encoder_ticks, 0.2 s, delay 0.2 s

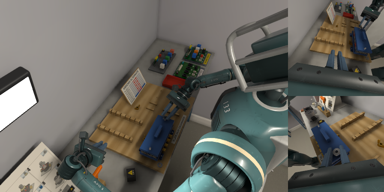R joints 31 53 -57 119 -99 40 -35, 379 -64 117, 18 79 -58, 98 -21 1, 23. L joints 22 36 1 87 -90 93 -69, 485 267 164, 18 -81 -56, -98 -21 0, 10. Torso joints 505. Base. Camera 69 565 946, 41 -57 -71, -80 -60 2
2396,2655,1399,3403,916,2504,1650,23,2295,2458,2055,3038,1025,3107,1267,10,505,0,0,2048

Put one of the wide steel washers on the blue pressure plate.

2383,2647,1391,3385,914,2493,1629,0,2295,2458,2055,3038,1025,3107,1267,10,505,0,0,2048
